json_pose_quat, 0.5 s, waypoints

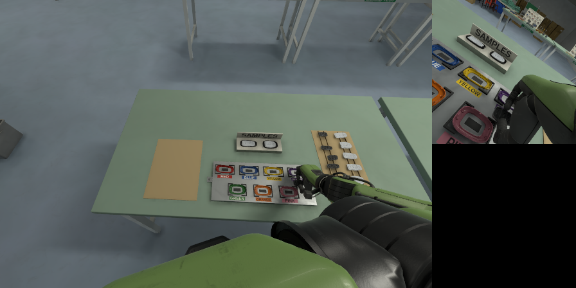R 278 -408 28, -1 5 -100, 96 -29 -2, 10, tips 18 29 107, 18 62 108, 7 45 64, -10 42 57. Base. Camera 116 -21 726, 52 -16 -84, -29 -96 0
{"arm": {"position": [0.278, -0.408, 0.028], "rotation": [0.022, -0.804, -0.594, -0.011], "gripper": 0.010, "thumb": [0.018, 0.029, 0.107], "index": [0.018, 0.062, 0.108], "middle": [0.007, 0.045, 0.064], "ring": [-0.010, 0.042, 0.057]}, "base": [0.000, 0.000, 0.000]}

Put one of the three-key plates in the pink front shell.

{"arm": {"position": [0.261, -0.363, 0.022], "rotation": [0.030, -0.814, -0.580, -0.015], "gripper": 0.000, "thumb": [0.017, 0.032, 0.104], "index": [0.019, 0.058, 0.106], "middle": [0.006, 0.045, 0.064]}}
